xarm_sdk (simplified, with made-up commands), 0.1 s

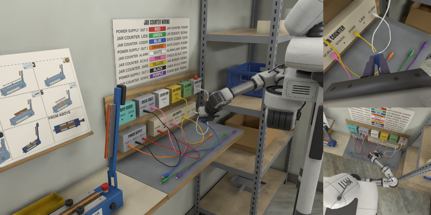R 631 -237 118, 45 -54 -71, -77 -64 0, 15. Base. Camera 174 1096 654, 45 -83 -32, -88 -47 -1
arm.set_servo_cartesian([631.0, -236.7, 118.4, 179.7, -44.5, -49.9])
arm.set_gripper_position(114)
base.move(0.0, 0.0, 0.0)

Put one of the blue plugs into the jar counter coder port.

arm.set_servo_cartesian([655.0, -194.9, 118.2, 179.7, -44.6, -40.2])
arm.set_gripper_position(0)
base.move(-0.1, 0.0, 0.0)
